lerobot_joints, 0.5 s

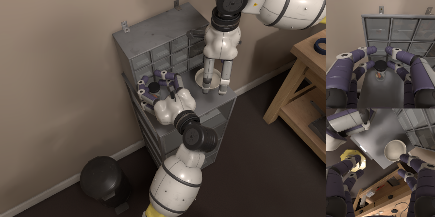R joints 100 18 -82 77 -83 102 -79, 763 -95 160, 0 0 -100, 76 -64 0, 132, tips 30 -79 234, 29 78 235, -29 78 235, -29 -78 235. L joints 41 16 -46 114 163 77 -40, 886 117 118, 98 0 -21, 0 -100 0, 27, tips 29 27 232, 29 -25 231, -29 -34 234, -29 36 234. Torso joints 566. Camera 314 339 915, 47 -21 -86, -50 -87 -6
{"right_j1.pos": 99.8, "right_j2.pos": 18.0, "right_j3.pos": -82.3, "right_j4.pos": 77.5, "right_j5.pos": -82.9, "right_j6.pos": 102.3, "right_j7.pos": -79.0, "right_grip.pos": 65, "right_thumb_x.pos": 29.6, "right_thumb_y.pos": -78.8, "right_thumb_z.pos": 234.5, "right_index_x.pos": 29.5, "right_index_y.pos": 78.5, "right_index_z.pos": 235.0, "right_middle_x.pos": -29.5, "right_middle_y.pos": 77.9, "right_middle_z.pos": 234.6, "right_ring_x.pos": -29.5, "right_ring_y.pos": -78.0, "right_ring_z.pos": 234.5, "left_j1.pos": 40.5, "left_j2.pos": 15.8, "left_j3.pos": -46.0, "left_j4.pos": 113.9, "left_j5.pos": 163.2, "left_j6.pos": 77.4, "left_j7.pos": -40.4, "left_grip.pos": 13, "left_thumb_x.pos": 29.5, "left_thumb_y.pos": 27.1, "left_thumb_z.pos": 231.6, "left_index_x.pos": 29.5, "left_index_y.pos": -25.1, "left_index_z.pos": 230.8, "left_middle_x.pos": -29.5, "left_middle_y.pos": -34.3, "left_middle_z.pos": 233.8, "left_ring_x.pos": -29.5, "left_ring_y.pos": 36.3, "left_ring_z.pos": 233.7, "t1.pos": 565.8}

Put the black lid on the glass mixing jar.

{"right_j1.pos": 99.8, "right_j2.pos": 18.0, "right_j3.pos": -82.3, "right_j4.pos": 77.4, "right_j5.pos": -82.9, "right_j6.pos": 102.3, "right_j7.pos": -79.0, "right_grip.pos": 65, "right_thumb_x.pos": 29.6, "right_thumb_y.pos": -78.6, "right_thumb_z.pos": 234.5, "right_index_x.pos": 29.5, "right_index_y.pos": 78.0, "right_index_z.pos": 235.0, "right_middle_x.pos": -29.5, "right_middle_y.pos": 78.2, "right_middle_z.pos": 234.6, "right_ring_x.pos": -29.5, "right_ring_y.pos": -77.9, "right_ring_z.pos": 234.5, "left_j1.pos": 39.7, "left_j2.pos": 16.0, "left_j3.pos": -46.3, "left_j4.pos": 113.5, "left_j5.pos": 162.3, "left_j6.pos": 76.4, "left_j7.pos": -39.8, "left_grip.pos": 13, "left_thumb_x.pos": 29.5, "left_thumb_y.pos": 27.3, "left_thumb_z.pos": 231.4, "left_index_x.pos": 29.5, "left_index_y.pos": -24.3, "left_index_z.pos": 230.1, "left_middle_x.pos": -29.5, "left_middle_y.pos": -22.2, "left_middle_z.pos": 229.8, "left_ring_x.pos": -29.5, "left_ring_y.pos": 24.5, "left_ring_z.pos": 230.4, "t1.pos": 565.9}
